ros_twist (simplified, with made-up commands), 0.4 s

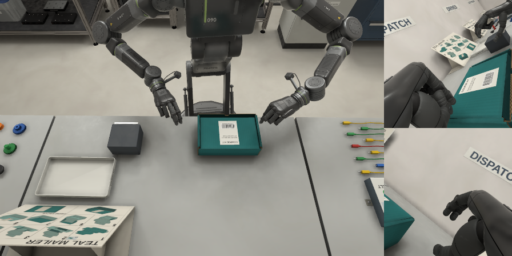R 395 -208 982, 72 27 -64, 60 22 77, 51, tips 15 14 124, 24 80 125, 6 80 125, -10 41 66, -22 39 59. L 428 130 983, 24 -54 -81, -34 73 -59, 0, tips 21 -44 81, 18 -47 124, 6 -43 75, -10 -40 66, -22 -39 60. Base. Camera 887 -168 1740, -51 2 -86, 7 100 -2

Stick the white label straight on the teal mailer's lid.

right_twist: {linear: {x: 0.000, y: 0.001, z: 0.000}, angular: {x: 0.00, y: 0.00, z: 0.00}}
right_gripper: {position: 0.051}
right_thumb: {thumb_x: 0.000, thumb_y: 0.000, thumb_z: 0.000}
right_index: {index_x: 0.000, index_y: 0.000, index_z: 0.000}
right_middle: {middle_x: 0.000, middle_y: 0.000, middle_z: 0.000}
right_ring: {ring_x: 0.000, ring_y: 0.000, ring_z: 0.000}
right_little: {little_x: 0.000, little_y: 0.000, little_z: 0.000}
left_twist: {linear: {x: 0.030, y: 0.100, z: 0.007}, angular: {x: 0.05, y: 0.01, z: 0.20}}
left_gripper: {position: 0.000}
left_thumb: {thumb_x: 0.000, thumb_y: 0.000, thumb_z: 0.000}
left_index: {index_x: 0.000, index_y: 0.000, index_z: 0.000}
left_middle: {middle_x: 0.000, middle_y: 0.000, middle_z: 0.000}
left_ring: {ring_x: 0.000, ring_y: 0.000, ring_z: 0.000}
left_little: {little_x: 0.000, little_y: 0.000, little_z: 0.000}
cmd_vel: {linear: {x: 0.000, y: 0.000}, angular: {z: 0.000}}
